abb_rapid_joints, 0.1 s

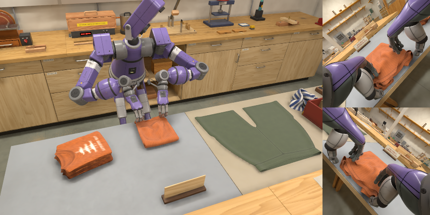R joints 72 40 -58 136 23 -91 57, 441 -65 846, 8 2 -100, 96 25 8, 40, tips 15 20 124, 21 74 125, 4 75 125, -12 75 122. L joints 88 47 -76 137 28 -84 70, 440 75 846, 7 -2 -100, -97 24 -7, 40, tips 15 -20 124, 21 -74 125, 4 -75 125, -13 -75 121. Torso joints 361. Base. Camera 1527 -324 1721, -76 28 -58, 33 94 2
T_ROB_R: MoveAbsJ [71.8,39.7,-58.2,136.0,23.4,-91.3,57.3], vmax, fine, tool0;
T_ROB_R: g_MoveTo 39.6;
T_ROB_R: Set_thumb [14.8,20.0,123.9];
T_ROB_R: Set_index [20.9,74.4,125.2];
T_ROB_R: Set_middle [3.9,74.7,124.9];
T_ROB_R: Set_ring [-12.2,74.8,121.8];
T_ROB_L: MoveAbsJ [88.4,46.9,-76.0,136.8,28.1,-84.5,70.3], vmax, fine, tool0;
T_ROB_L: g_MoveTo 39.6;
T_ROB_L: Set_thumb [14.9,-19.7,124.2];
T_ROB_L: Set_index [20.9,-73.8,125.3];
T_ROB_L: Set_middle [3.9,-74.8,125.4];
T_ROB_L: Set_ring [-12.6,-75.4,121.4];
Set_torso [360.7];
Set_base [0.0,0.0,0.0];

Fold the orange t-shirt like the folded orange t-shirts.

T_ROB_R: MoveAbsJ [68.6,40.9,-59.6,136.1,17.5,-87.6,58.6], vmax, fine, tool0;
T_ROB_R: g_MoveTo 39.9;
T_ROB_R: Set_thumb [15.1,20.0,124.1];
T_ROB_R: Set_index [20.8,74.7,125.3];
T_ROB_R: Set_middle [3.9,74.8,124.6];
T_ROB_R: Set_ring [-12.2,74.7,121.8];
T_ROB_L: MoveAbsJ [85.3,47.3,-77.6,136.7,21.1,-82.7,72.0], vmax, fine, tool0;
T_ROB_L: Set_thumb [15.3,-20.0,124.0];
T_ROB_L: Set_index [20.9,-74.0,125.3];
T_ROB_L: Set_middle [3.9,-74.7,125.5];
T_ROB_L: Set_ring [-12.6,-75.7,121.3];
Set_base [0.3,0.0,0.0];
